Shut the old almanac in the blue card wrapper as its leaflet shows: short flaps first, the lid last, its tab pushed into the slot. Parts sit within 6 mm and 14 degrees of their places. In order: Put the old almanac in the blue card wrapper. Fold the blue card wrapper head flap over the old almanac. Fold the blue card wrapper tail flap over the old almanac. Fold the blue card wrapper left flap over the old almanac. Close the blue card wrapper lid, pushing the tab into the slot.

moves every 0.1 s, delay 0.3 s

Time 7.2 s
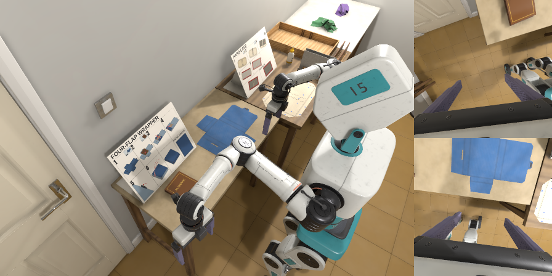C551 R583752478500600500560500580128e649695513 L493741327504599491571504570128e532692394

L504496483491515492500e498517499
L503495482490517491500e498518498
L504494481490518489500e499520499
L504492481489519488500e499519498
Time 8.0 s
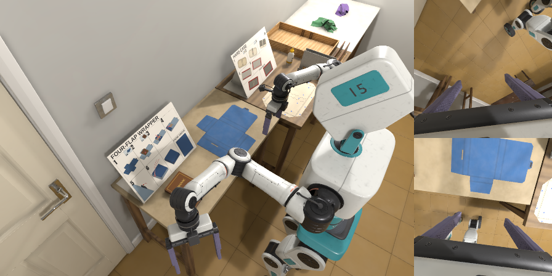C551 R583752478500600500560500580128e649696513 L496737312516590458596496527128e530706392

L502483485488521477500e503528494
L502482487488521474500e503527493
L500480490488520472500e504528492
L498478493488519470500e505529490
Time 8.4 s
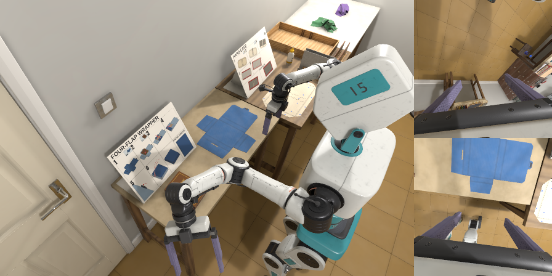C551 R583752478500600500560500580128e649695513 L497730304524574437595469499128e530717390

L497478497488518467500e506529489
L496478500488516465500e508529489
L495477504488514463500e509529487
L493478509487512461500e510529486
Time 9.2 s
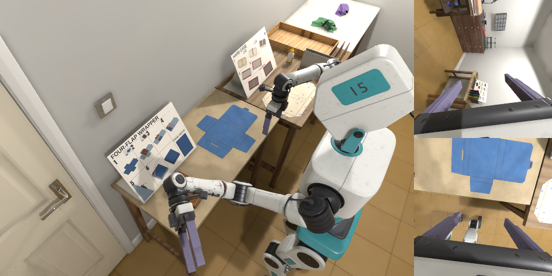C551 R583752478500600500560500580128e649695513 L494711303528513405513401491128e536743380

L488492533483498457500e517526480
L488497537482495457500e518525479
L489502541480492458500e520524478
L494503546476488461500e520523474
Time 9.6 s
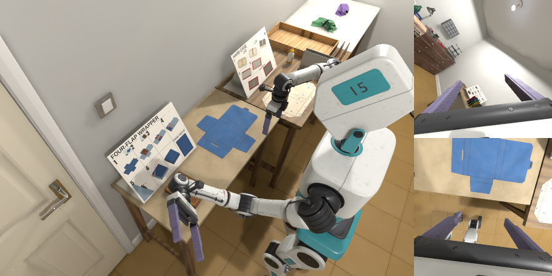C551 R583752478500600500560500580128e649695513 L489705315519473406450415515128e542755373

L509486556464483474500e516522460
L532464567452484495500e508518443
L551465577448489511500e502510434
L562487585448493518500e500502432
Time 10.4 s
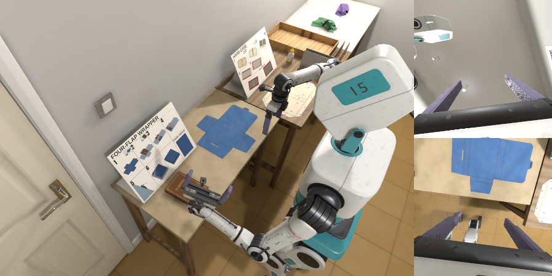C551 R583752478500600500560500580128e649695513 L509695370525403493409474532128e554771336

L569574531454527516500e481470458
L567575513457526519500e477466465
L560560501469521529500e469465480
L544540496485516537500e465466494
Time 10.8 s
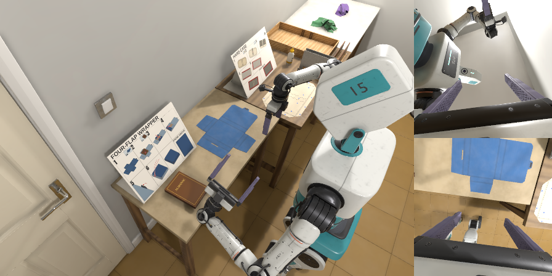C551 R583752478500600500560500580128e649695513 L541722396558431543428482567128e551764312

L528531493494514540500e467468500
L515530490497512539500e471469501
L505531487498511537500e476469499
L496531485499510535500e480469498
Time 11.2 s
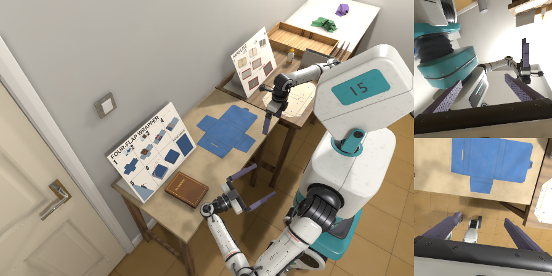C551 R583752478500600500560500580128e649695513 L564746397590482540457486589128e539751303

L488530483499510533500e484470497
L481527483499509531500e487471496
L476524483500508529500e490472494
L473521483500507528500e493474494
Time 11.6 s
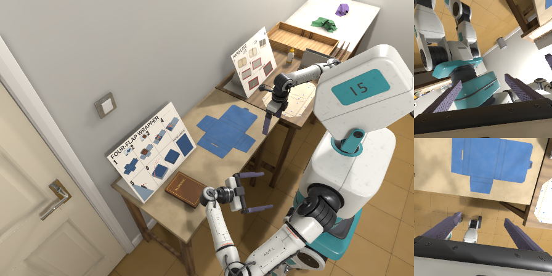C551 R583752478500600500560500580128e649695513 L565760391591534525485471594128e528737303

L470517484499507526500e496478492
L469512485499506524500e497479494
L468509485499506522500e499479491
L469506486500506521500e501481491
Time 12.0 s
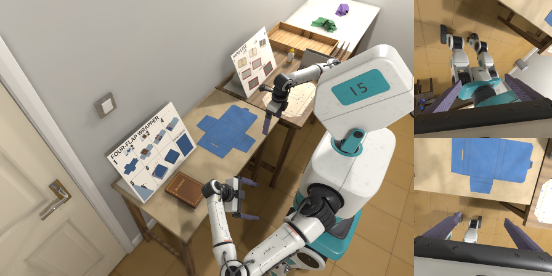C551 R583752478500600500560500580128e649695513 L554770383569571515511470595128e524725300

L470504488500505519500e502484491
L472502489499504517500e502486492
L474499490499503516500e503488492
L476497490499503515500e503490494
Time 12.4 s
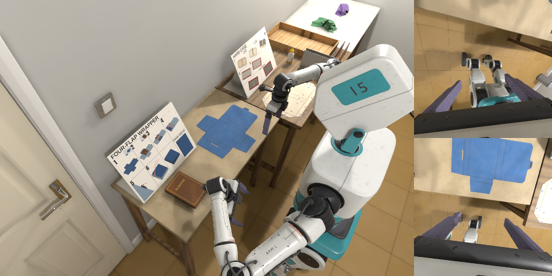C551 R583752478500600500560500580128e649695513 L540774377543590510529477593128e523716297

L479497491500503513500e504491494
L481497493500503511500e504492493
L484497494499503509500e502492495
L486497495499502507500
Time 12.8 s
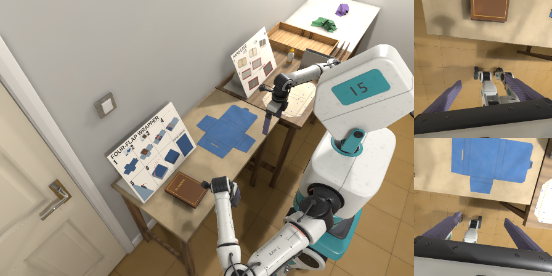C551 R583752478500600500560500580128e649695513 L528773373520598507538485591128e525710294

L489497496500501506500
L492497497500501505500
L494498498500501504500
L497499499
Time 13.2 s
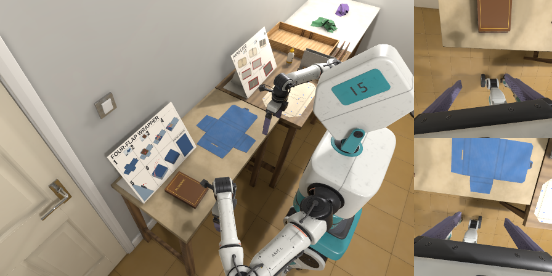C551 R583752478500600500560500580128e649695513 L521772370508599506543491590128e526707291

hold
hold
L500500500 B503500499
B513500496
B527500493
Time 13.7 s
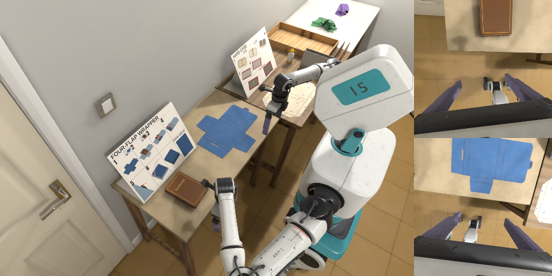C551 R583752478500600500560500580128e649695513 L519771369503600506544493589128e527706290

B540500490
B549499487
B556499484
B559499484
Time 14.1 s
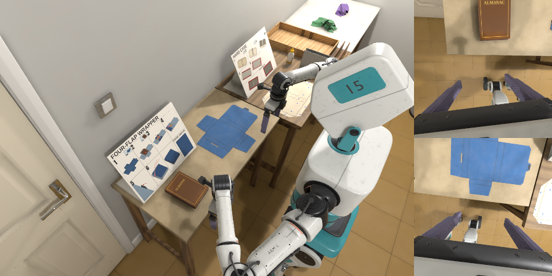C551 R580752482500600500561500579128e646695516 L515771374503600507545493589128e521706295

B559499484
B555499485
B548500487
B538500490
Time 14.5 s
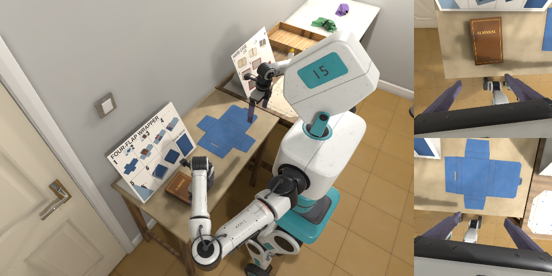C551 R565752499500600500564500577128e633695530 L496771394504600506549493587128e498706315

B526500493
B512500496
hold
hold
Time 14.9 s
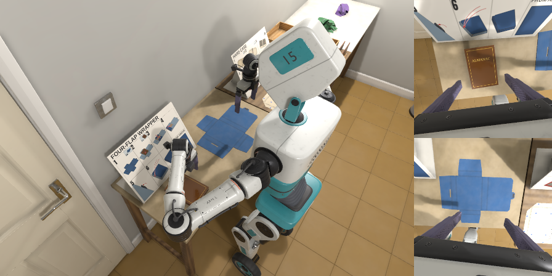C551 R552752516500600500567500574128e622695543 L479771414504600506553493585128e478706334

hold
hold
hold
hold
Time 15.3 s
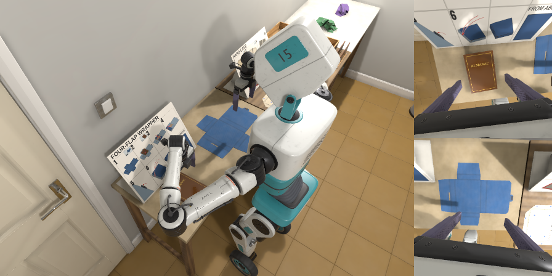C551 R551752518500600500568500573128e620695545 L477771416504600506553493584128e476706337

R494505511500508500460 L501511499
R488511523500517499460 L502523498
R483516531500524498460 L502531498500499500500
R480518536501528499500 L501534498
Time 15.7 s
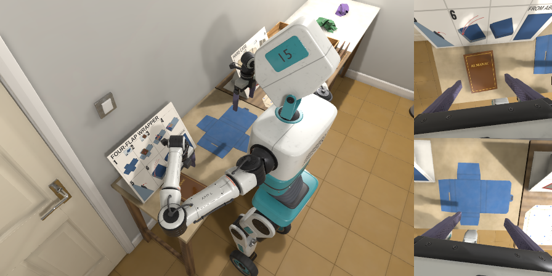C551 R551752518500600500568500573128e620695545 L477771416504600506553493584128e476706337

R480519537501529499460 L500532498
R479519538501530499468 L500526499
R479519539501530499500 L500514500
R479519539501529499500
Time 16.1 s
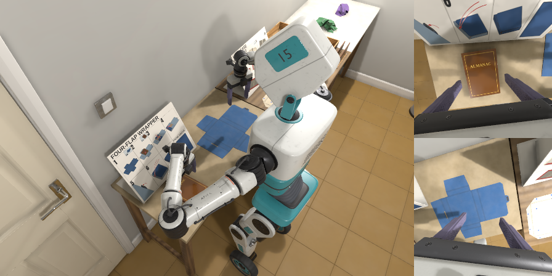C551 R544758531502600499589498546088e616698545 L477784415504600506552493585128e476709337

R479520538501530499500
R479521537501530499500
R479522536501529499500 L500500500
R480524534502529499500
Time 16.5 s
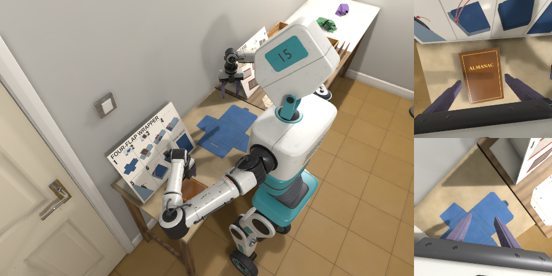C551 R536767548505600498600495502057e607701544 L477791415504600506552493585128e476711337

R486526524502525499500
R493525512501520500500
R497515505501511501500
R499505502
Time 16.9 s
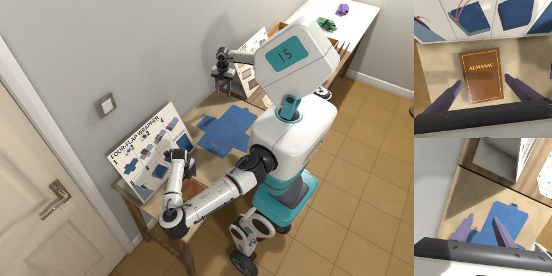C551 R527777564506600496590493457056e593706539 L477791415504600506552493585128e476711337

R499500500501500500500
hold
L500501500
L500508500
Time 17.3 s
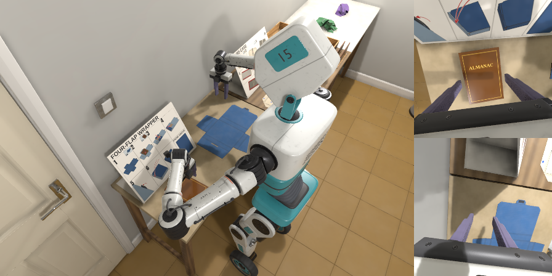C551 R525784567505600495581493441056e589709537 L477791415504600506552493585128e476711337

L500514500
L500513501
L501510502
L501506502
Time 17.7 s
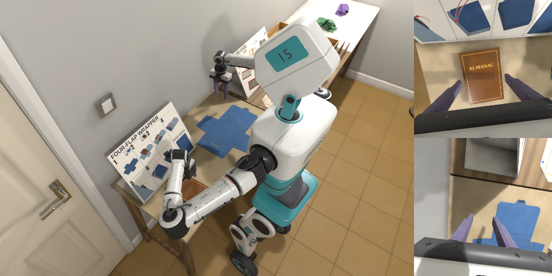C551 R525784567506600496581493441056e589709537 L477792415504600506552493585128e476711337

L501504502500499501500
L501506502498499501500
L501510501497500502500
L500511500497500503500
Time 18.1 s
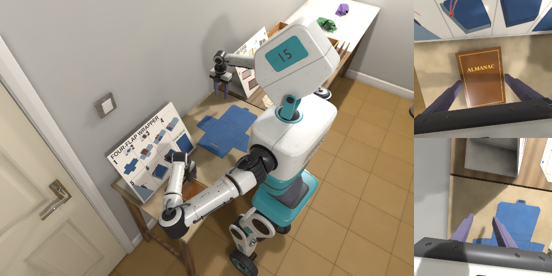C551 R525784567506600496581493441056e589709537 L478797416504600506552493585128e476713338

L500511499497500502500
L499506499498500501500
hold
L500501500500500500460
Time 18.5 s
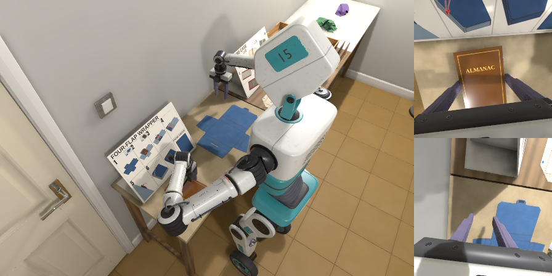C551 R525784567506600496581493441056e589709537 L478801416501600502552498585128e474716342

L500501500500500500460
L500501500500500500460
hold
hold
L500501499500500500490
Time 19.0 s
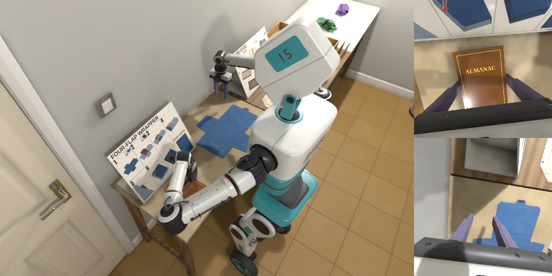C551 R525784567506600496581493441056e589709537 L478802416500600500552500585128e474716343

L500501500500500500490
L500501500500500500490
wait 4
L500497499
L501493501
L508487509500501500500
L517483517
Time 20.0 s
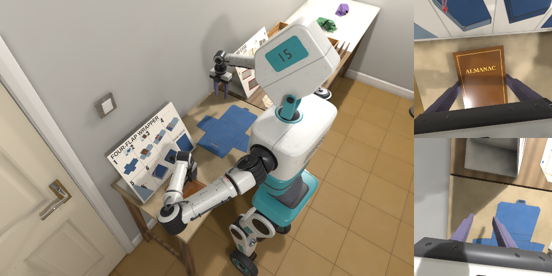C551 R525784567506600496581493441056e589709537 L478802416500600500552500585125e474717343

L523480525
L527481532500501500500e487509536
L529487537e487511544
L529492539500501500500e490514549
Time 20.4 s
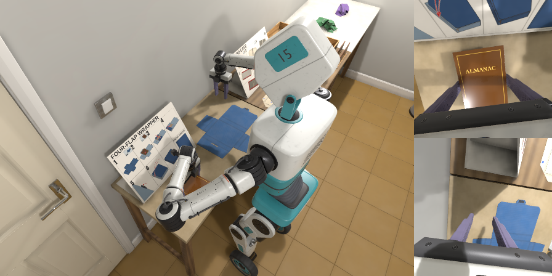C551 R525784567506600496581493441056e589709537 L483796421500600500552500585125e472717346

L528495539e494514551
L527497540501501499500e498512551
L526498541501502499500
L526498541
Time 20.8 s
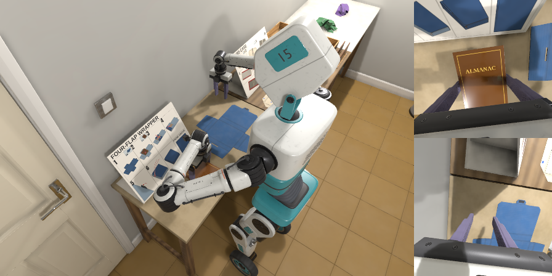C551 R525784567506600496581493441056e589709537 L496791437499600499554501584125e467723365

L526499541501501500500
L526500541
L526501541501501500500
L525501542
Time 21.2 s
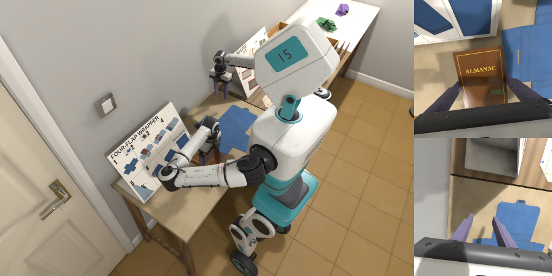C551 R525784567506600496581493441056e589709537 L508791455500600500555500583125e468728389

L524501543501501500500
L523501543
L521503544501501500500
L518504544501502500500
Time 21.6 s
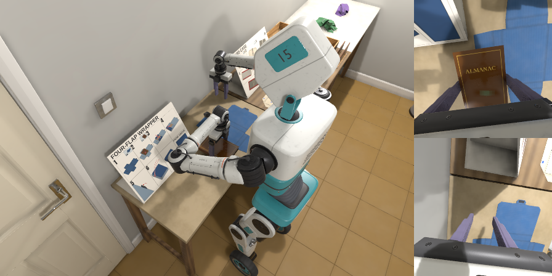C551 R525784567506600496581493441056e589709537 L520792474500600500556500583125e475730410

L513507545
L508509546
L503510540501501500500
L499508531
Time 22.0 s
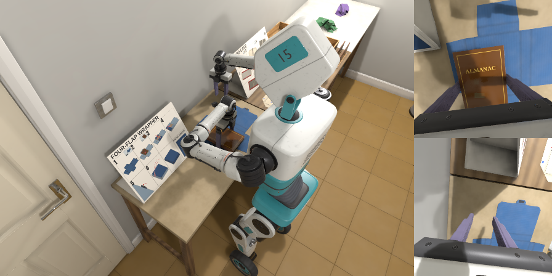C551 R525784567506600496581493441056e589709537 L529794493500600499558501582125e487729428

L498504517
L498501505
hold
hold
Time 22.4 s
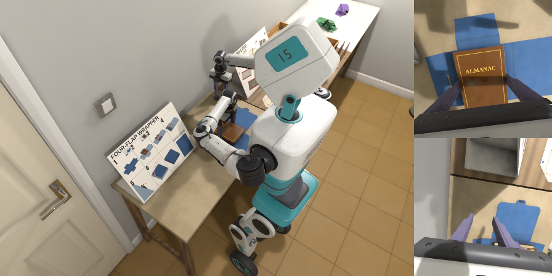C551 R525784567506600496581493441056e589709537 L531798509500600499558500581125e500727440

L500501500
L500503500
L500505499
L500505499
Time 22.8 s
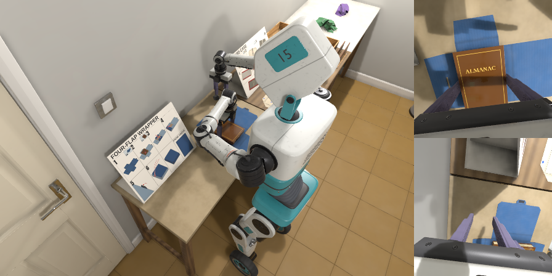C551 R525784567506600496581493441056e589709537 L530798509500600500558500581125e500727440

L500504500
L500503500
L500502500
L500501500500500500510
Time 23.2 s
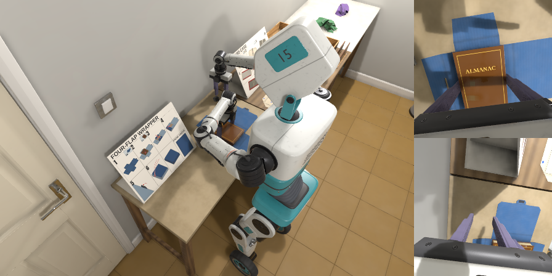C551 R525784567506600496581493441056e589709537 L530800509500600500558500581125e501728440

hold
hold
hold
hold
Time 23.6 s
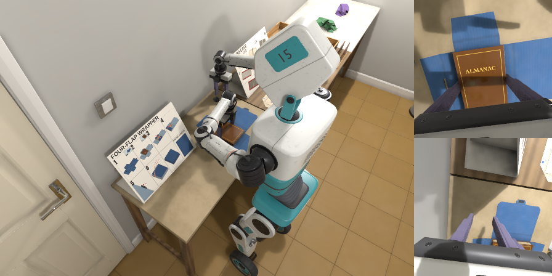C551 R525784567506600496581493441056e589709537 L530801509500600500558500581125e501729440

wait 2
L500495500
L500488500e499498500
L499481500
L501479499500498500500
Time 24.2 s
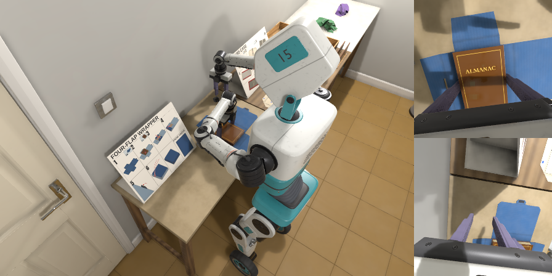C551 R525784567506600496581493441056e589709537 L530801509500600500558500581128e501729440

L505483496500492500500
L511490492501485501460
L516494487501478501460
R499500499 L519495485501474500460
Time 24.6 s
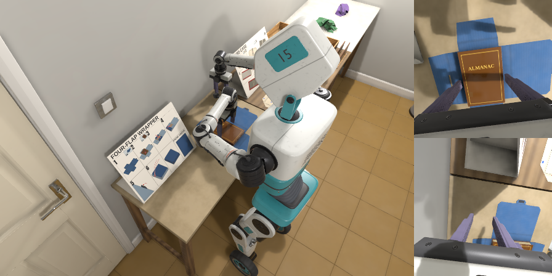C551 R525784567506600496581493441056e589709537 L531793509500600500556500583128e500726440

R494503492 L520497484501473500500
R489506484 L520500484501473500500e504514496
R485507477 L520502484501472500460
R482508473 L521503484501472500460
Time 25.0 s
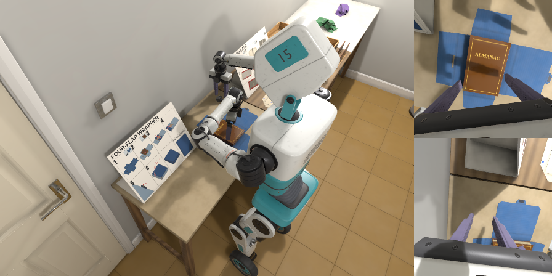C551 R525784567506600496581493441056e588709537 L538790503499600502524498597122e498728439

R481510471 L521504484501472500500e505508499
R481510471 L520505483501472500500e503504500
R480509472 L520505484501473500500e503502501
R480510472 L520506484501473500500e504501502
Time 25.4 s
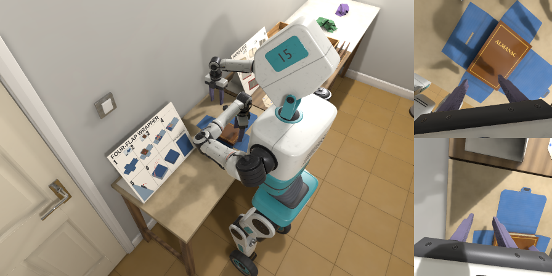C551 R517788556506600496581493441056e585711535 L547791496498600504482496598088e500734437

R481512472 L520508484501472500500e506505501
R483514474 L518510486501473500500e506503502
R488516482 L511513491501476500500e504503501
R493518490 L505515496501481500500
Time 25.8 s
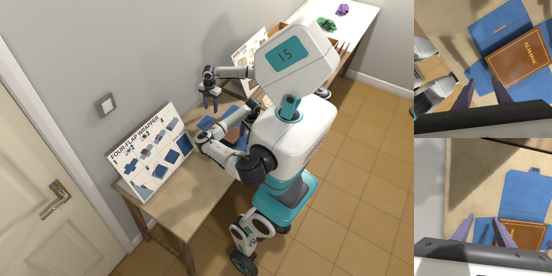C551 R508792543506600496581493441056e578713530 L556794488496600504443494582050e502735437

R497517496 L501515499500490500500
R499512500 L500512500500497500500
R500507500 L500507500
hold
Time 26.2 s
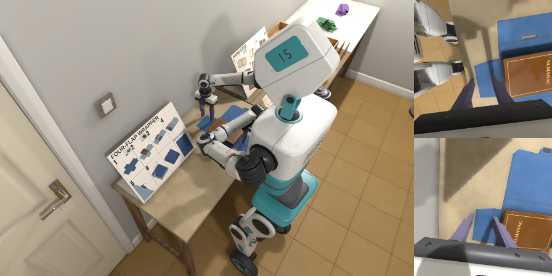C551 R504800536506600496581493441056e572717525 L560800485494600504420493559050e504738437

hold
R502502498 L496503502
R503501495 L494502505
R504501494 L492501506
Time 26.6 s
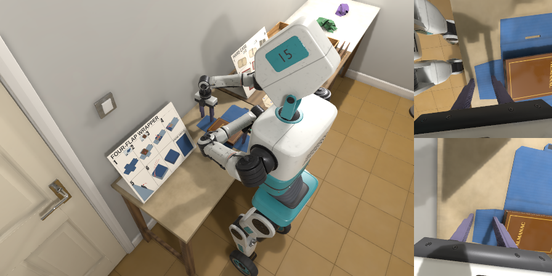C551 R504801536506600496581493441056e572718524 L560801485494600504419493558049e504739437

R503500496 L493500505
R503496498 L495496503
R502493499 L496493502
R498496501499501499500 L499496500
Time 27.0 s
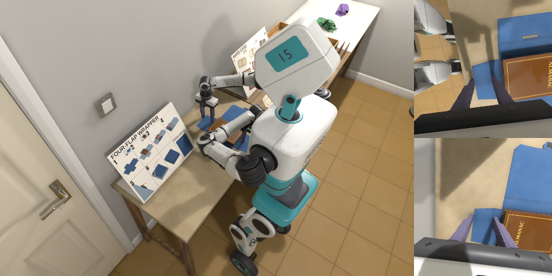C551 R504801535505600497581494441057e573718525 L559801486495600503419494558050e504738437

R495502503 L502501498
R497505502 L502504499
R502505499 L499505501
R505503497 L496504503
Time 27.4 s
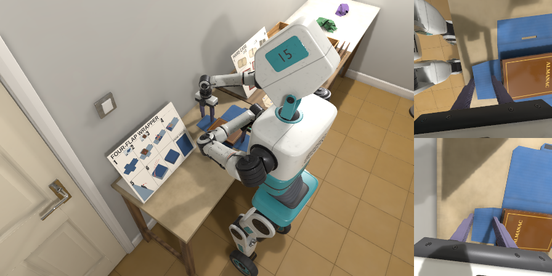C551 R504800535505600496580493441056e573718526 L559800486494600504419493558050e504738437

R505500497 L495500503
R504493498 L494493504
R504486498 L494486504
R505484497 L493483504
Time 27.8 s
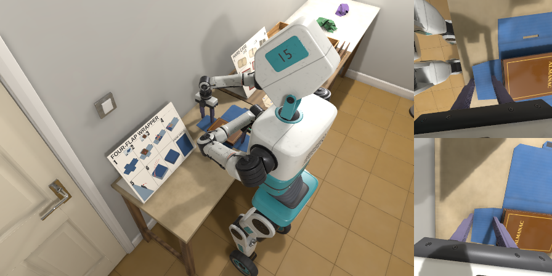C551 R504801535505600496580494441057e573718525 L559801486495600504419493559050e504738437

R507485497 L492484504
R510483493 L489483507
R512480489499500499503 L486480510
R516480486496499501500 L482479513504499499500e486486498
